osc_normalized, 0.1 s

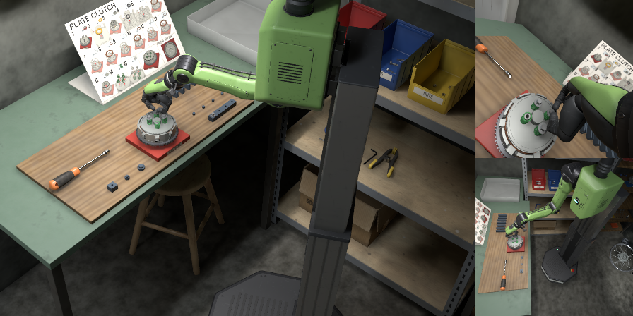R 489 -249 964, 0 0 -100, 96 -27 0, 0, tips 18 35 106, 19 56 108, 6 44 63, -10 42 56. Base. Camera -66 1304 2317, 13 -71 -69, -98 -21 4

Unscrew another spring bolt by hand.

[0.000, 0.000, 0.000, 0.000, 0.000, 0.000, 0.89, 0.000, 0.000, 0.000, 0.000, 0.000, 0.000, 0.000, 0.000, 0.006, 0.000, 0.000, 0.000, 0.000, 0.000, 0.000]
